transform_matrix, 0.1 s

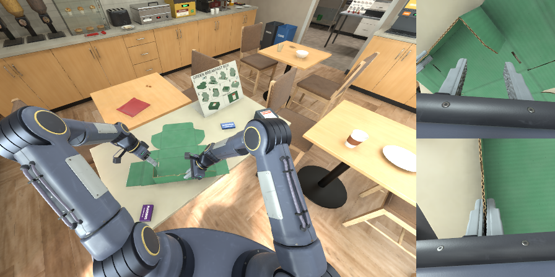R 419 180 52, -16 59 -79, 96 29 2, 3. L 439 358 111, 3 -38 -92, 48 82 -32, 50. Base. Camera 51 14 780, 65 10 -75, 15 -99 0
right matrix: -0.238 0.958 -0.162 0.419 0.752 0.287 0.593 0.180 0.614 0.019 -0.789 0.052; gripper: 0.003
left matrix: -0.877 0.479 0.032 0.439 0.432 0.816 -0.385 0.358 -0.211 -0.323 -0.923 0.111; gripper: 0.050
base: 0.000 0.000 0.000

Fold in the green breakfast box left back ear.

right matrix: -0.226 0.959 -0.170 0.419 0.735 0.282 0.617 0.179 0.639 0.014 -0.769 0.058; gripper: 0.000
left matrix: -0.974 0.220 0.050 0.464 0.179 0.890 -0.420 0.379 -0.137 -0.400 -0.906 0.122
